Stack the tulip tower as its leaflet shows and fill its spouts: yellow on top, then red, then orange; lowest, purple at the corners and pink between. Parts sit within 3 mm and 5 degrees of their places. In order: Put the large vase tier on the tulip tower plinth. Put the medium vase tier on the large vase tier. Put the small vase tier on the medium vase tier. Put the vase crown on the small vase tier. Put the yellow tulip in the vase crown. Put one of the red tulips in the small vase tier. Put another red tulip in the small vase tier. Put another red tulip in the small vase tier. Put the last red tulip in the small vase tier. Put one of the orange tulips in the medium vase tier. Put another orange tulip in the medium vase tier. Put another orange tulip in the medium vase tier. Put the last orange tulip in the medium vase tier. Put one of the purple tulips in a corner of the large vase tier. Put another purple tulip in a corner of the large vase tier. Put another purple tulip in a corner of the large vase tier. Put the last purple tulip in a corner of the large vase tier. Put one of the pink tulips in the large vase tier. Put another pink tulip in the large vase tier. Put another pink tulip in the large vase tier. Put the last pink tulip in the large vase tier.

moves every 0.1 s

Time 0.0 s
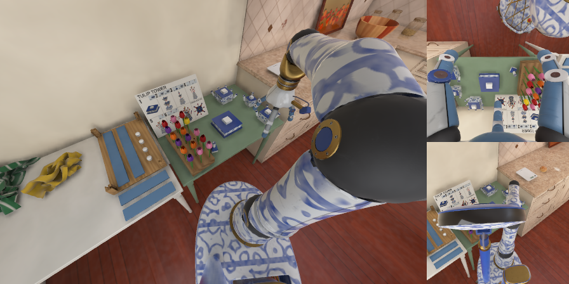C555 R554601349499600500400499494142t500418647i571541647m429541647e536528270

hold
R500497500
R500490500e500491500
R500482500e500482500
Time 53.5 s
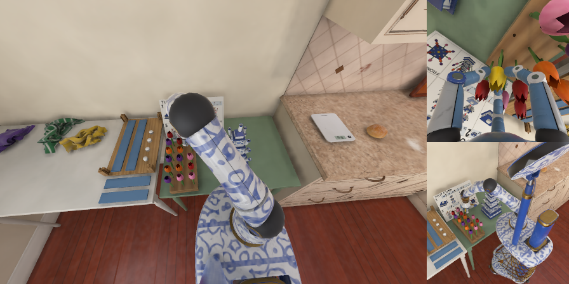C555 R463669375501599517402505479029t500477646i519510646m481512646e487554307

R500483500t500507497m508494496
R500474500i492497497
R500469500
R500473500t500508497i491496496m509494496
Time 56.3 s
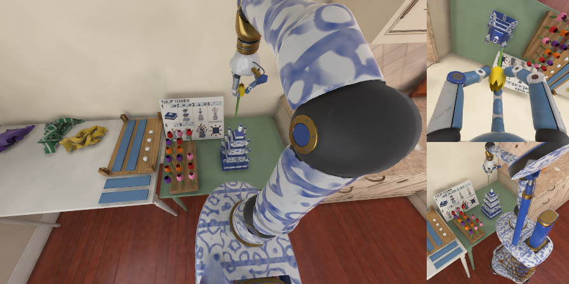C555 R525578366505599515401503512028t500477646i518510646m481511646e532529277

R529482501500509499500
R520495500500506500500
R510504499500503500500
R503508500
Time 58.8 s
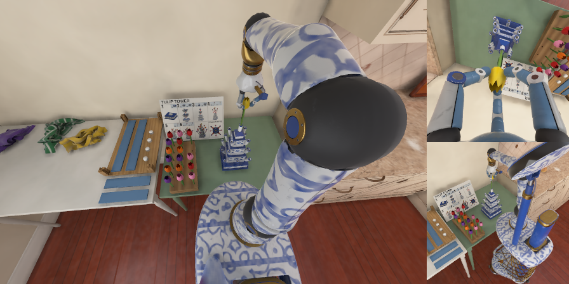C555 R531596367507599512402505520028t500477646i518510646m480510646e531529279

hold
R500503500t500504498i497498499m505496498
Rt500501500i500500501m501500500
R500502500t500499500i501501500m499500500
Rt500499500i502501500m499501500
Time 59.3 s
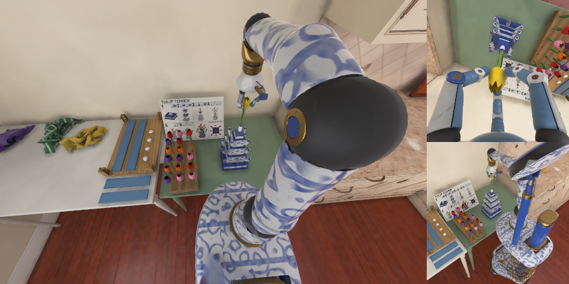C555 R531596367507599511402505520031t500475646i519511646m478511647e531529278

R500500500t500498500m498501500
R500497500t500497500i503501500m498501500
R500489499t500491500i508505500m492505500
R499480498t500493500i508505501m493504500
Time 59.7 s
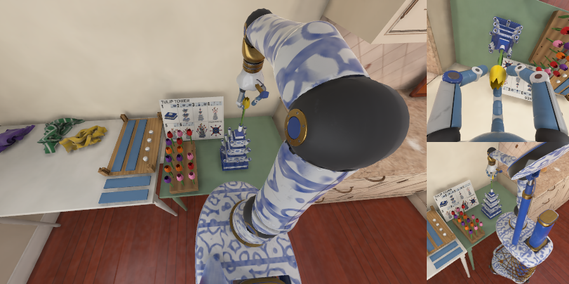C555 R531593367507599511402505520043t500469646i524514646m474514647e531529278

R496473498m495503500
R491470498500499501500
R478479499500498502500i502501500m500501500
R464492500500496502500
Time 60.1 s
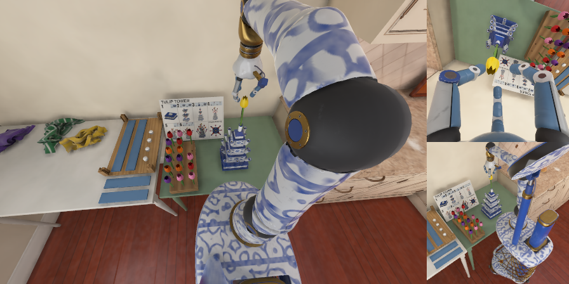C555 R524583366505599512402503517050t500467646i528517647m471516647e531529278

R457508504500495502500
R457522508500495503500
R462532511501495503500e481503511
R465536513501495503500
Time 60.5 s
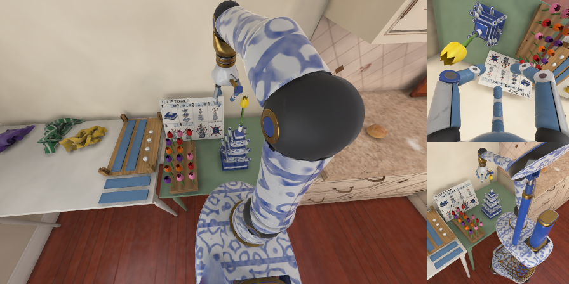C555 R507593370501599512400500510051t500467646i529517647m471517647e525530282

R468539514501495503500
R471541516501496503500
R472542516501496503500
R473542515501496502500
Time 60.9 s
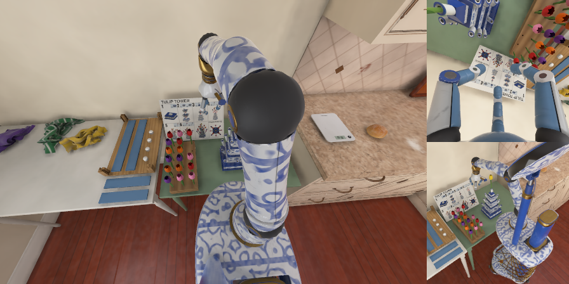C555 R494611377497599513400497504051t500467646i529517647m471517647e515533289

R473542515502496502500
R472542514502496503500
R472542513501496503500
R471542512501496502500
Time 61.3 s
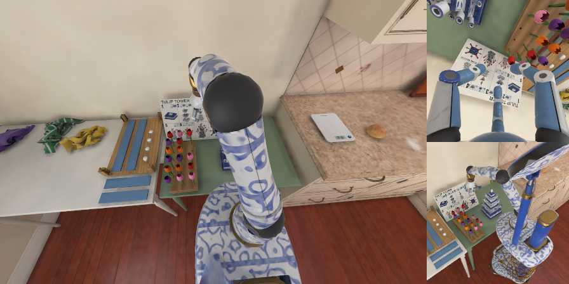C555 R481629382494599513400494498051t500467646i529517647m471517647e506539298

R470542510501497502500e477518518
R470542508501498502500e477519516
R470541507502498502500e479520516
R473540506501498502500e481520515
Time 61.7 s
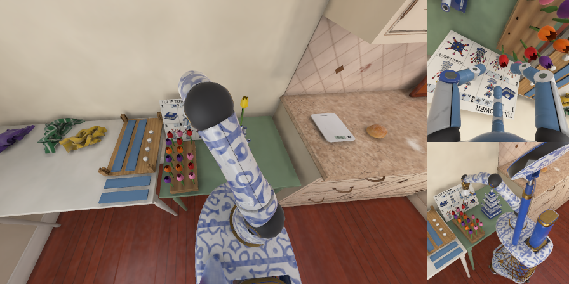C555 R468647386491599514400492494051t500467646i529517647m471517647e496548306

R481534504
R489524504501499501500
R496512502
R500504501
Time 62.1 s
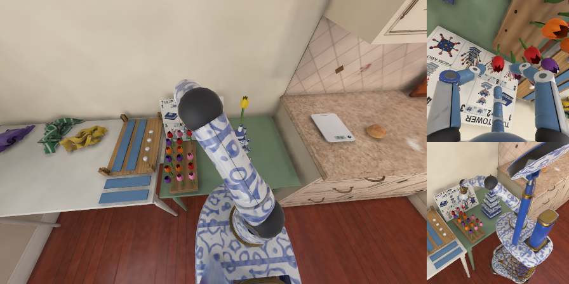C555 R464656387490599514401491493051t500467646i529517647m471517647e492553311

hold
hold
hold
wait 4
R499510501i499499500m501499500
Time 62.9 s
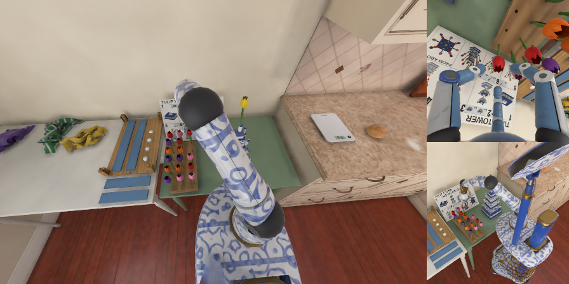C555 R464656387490598514401491493051t500467646i529517647m471517647e492553311

R497520502t500504499i495497498m506497498
R496525504t500502500i498499500m502499500
R497525503i498499500m502499500
R498522503t500504499i495497499m505497499
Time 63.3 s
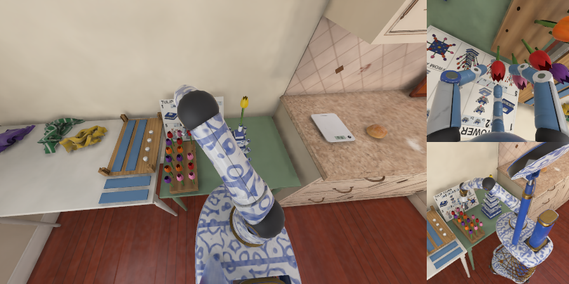C555 R463666389490599514401491493045t500469646i527515646m474515646e490558315

R499517503t500501500i499500500m501499500
R499509502t500504499i496497499m505497499
Rt500499501i502501501m497502501
Rm497502501
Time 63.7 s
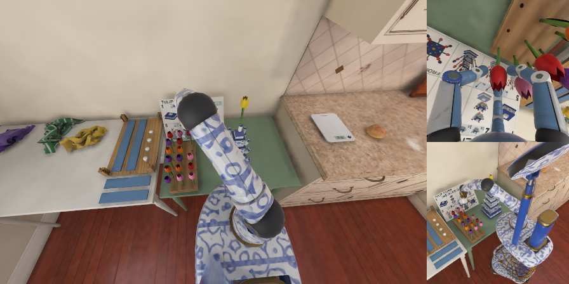C555 R462670389490598514401491493038t500472646i523513646m477513646e489561317

hold
Rt500502500i498499500m502499500
Rt500508500i493496500m508495500
R500499499t500512500i490494500m510494500
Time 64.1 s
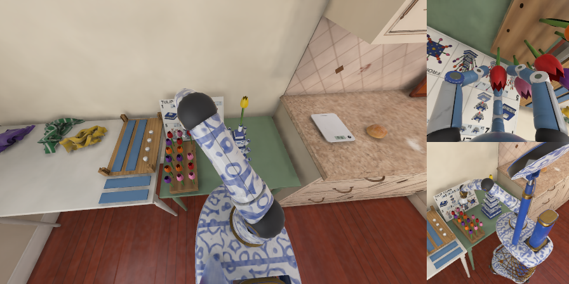C555 R462670389490598514401491493033t500476647i522512647m479512647e489561317

R500498500t500512500i490494500m510494500
R500498500t500501499i498499499m503499499
Rt500503497i494496496m507495495
R500497500t500507495i489494493m511493492
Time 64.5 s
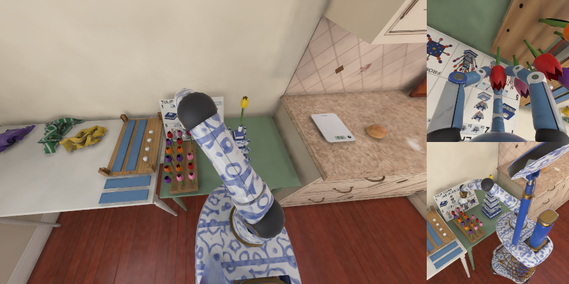C555 R462670389490598514401491493029t500477647i520511647m481511647e489561317

R500490500m510494494
R500483500i490496495
R500475500i491495496
R500469500
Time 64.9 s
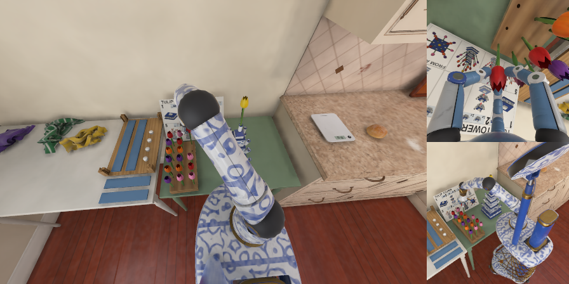C555 R462661389490598515401491493028t500478646i519511646m481511646e490558315

R501473500e502491490
R501480500e500494493
R499490500e500497497
Re501499500
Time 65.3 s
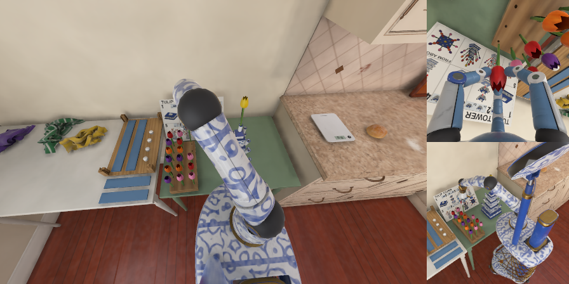C555 R462654389490598515401491493028t500478646i519511646m481511646e491554312

hold
hold
R507488499499501499500
R515476499499502498500
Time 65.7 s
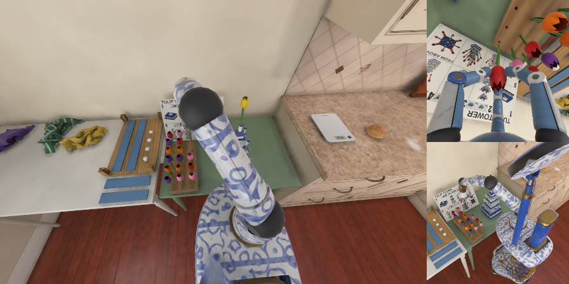C555 R464651389491599514400492494028t500478646i519511646m481511646e492554311

R523465499498503497500
R528458499497503496500
R531454499497503496500
R531454498497504496500
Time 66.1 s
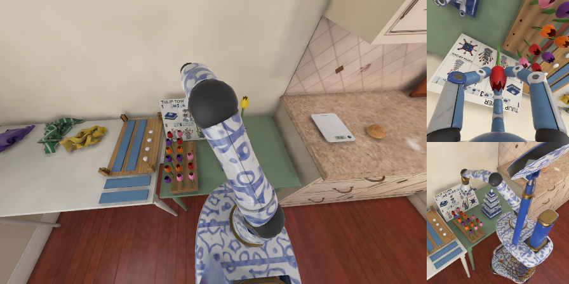C555 R476633388497599511400497499028t500478646i519511646m481511646e498547307

R530453498497504495500e511490492
R529453499497504495500e509493494
R529453499496504495500
R532454499496504495500
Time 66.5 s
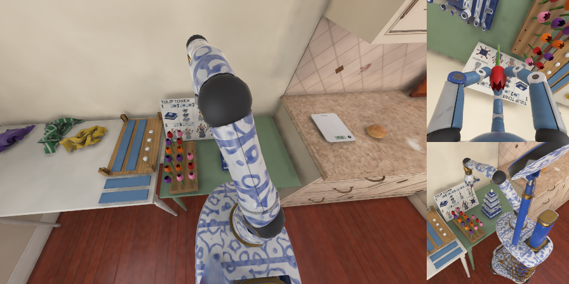C555 R489612388503600507400503505028t500478646i519511646m481511646e504543304

R535457498496504495500
R537460497496505495500m509493496
R539468497496505494500
R538478497496505494500
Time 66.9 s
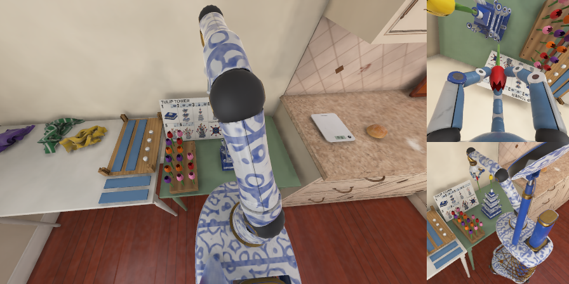C555 R505597386511599501401511511028t500478646i519511646m481511646e509541305

R527491497497503496500
R516502497498501498500
R508507498
R504508498
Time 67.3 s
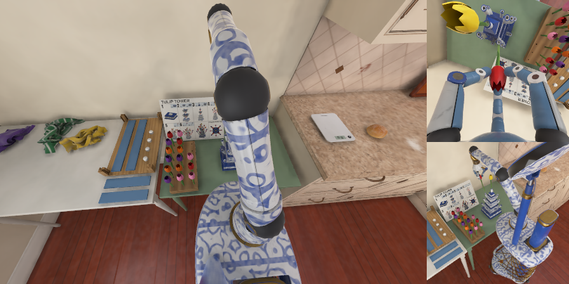C555 R512598385513599498402514513028t500478646i519511646m481511646e511540305

R502509499500501499500
R501508499
R500505499
hold
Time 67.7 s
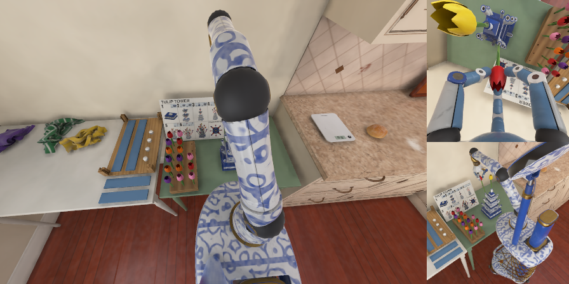C555 R512600384514599498402514514028t500478646i519511646m481511646e511540304

hold
hold
R500504499
R499507498499500500500
R499508499e495502501
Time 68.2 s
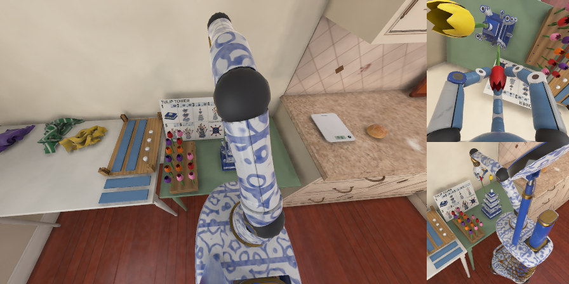C555 R512602384514599498402514513028t500478646i519511646m481511646e510540304

R500508501
R500509501
R501510501
R501512500499500499500
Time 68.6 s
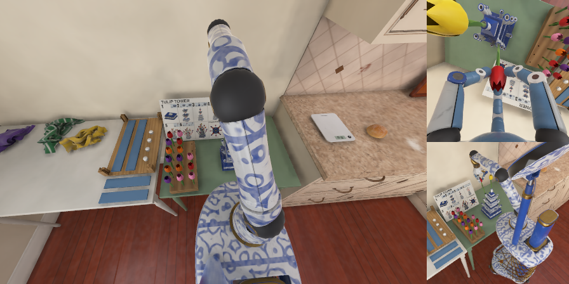C555 R512606384514599497402515513028t500478646i519511646m481511646e509541305

R500515500498500498500
R500519499498500497500
R501520499498500497500
R501516499
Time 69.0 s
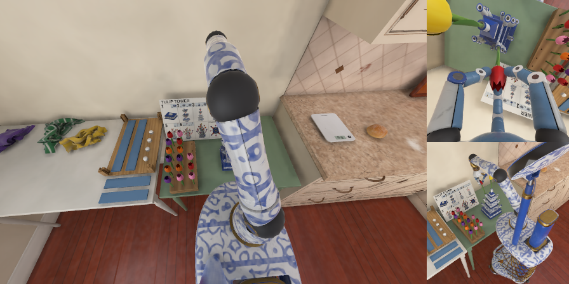C555 R512614384518598494403519513028t500478646i519511646m481511646e507543307

R501512499499500499500
R500506500
R500504500
R501504500
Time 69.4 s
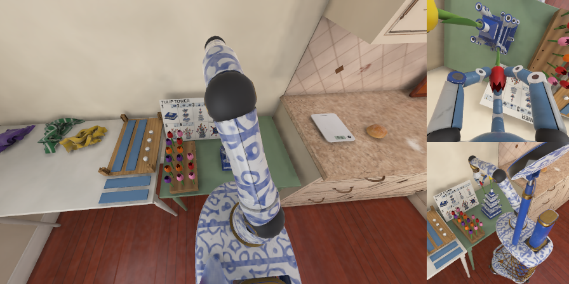C555 R512616384519598494403520513028t500478646i519511645m481511646e506543308

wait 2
Rt500506498i494496497m506495497
R501503500t500502499i498499499m502498499
R501502500t500499500i501500500m500501500
Rt500499500i501501500m499501500
R500501500t500498500i502501500m499501500
R500498500t500498500i502501500m498501500
